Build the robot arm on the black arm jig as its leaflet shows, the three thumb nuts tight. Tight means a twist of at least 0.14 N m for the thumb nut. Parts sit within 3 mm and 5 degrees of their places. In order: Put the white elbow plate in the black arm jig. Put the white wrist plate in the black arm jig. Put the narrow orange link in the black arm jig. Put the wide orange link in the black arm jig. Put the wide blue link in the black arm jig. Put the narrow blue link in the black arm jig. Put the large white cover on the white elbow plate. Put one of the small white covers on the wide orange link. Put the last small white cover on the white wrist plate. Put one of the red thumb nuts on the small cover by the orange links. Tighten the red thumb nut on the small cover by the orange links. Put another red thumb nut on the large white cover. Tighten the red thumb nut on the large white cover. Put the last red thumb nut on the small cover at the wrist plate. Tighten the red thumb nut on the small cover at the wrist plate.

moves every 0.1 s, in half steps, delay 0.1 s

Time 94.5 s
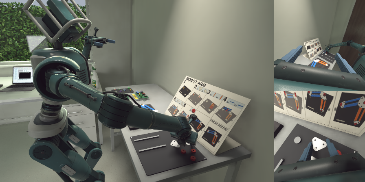C521 R567628409535576555585500447044e488554345 L452520531580507441440511420110e377585567

R500500500500500500490
R500500500500500500490
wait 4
R500482500
R494462503
R480442511e489458482
R461436522
R437440536
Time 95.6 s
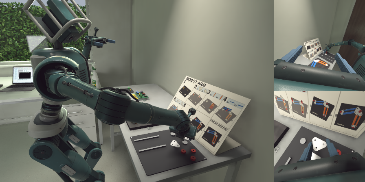C521 R564620411535576555585500447044e487550343 L452519531580507441440511420110e377585567

R416458544
R405476550500502502500e476478476
R401490554e478498477
R400498557e485510484
R399500555500500500500
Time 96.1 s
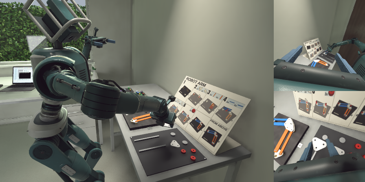C521 R541611423535576554584500446044e481542336 L452520531580507441440511420110e377585567

R399498555
R399500555
R401502554
R403506554
R413512548
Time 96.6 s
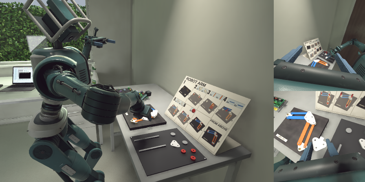C521 R514612437534577554585500447044e481545336 L452520531580507441440511420110e377585567

R427518540e530520536
R446518531
R463516520
R481510509500500500500
R494504503
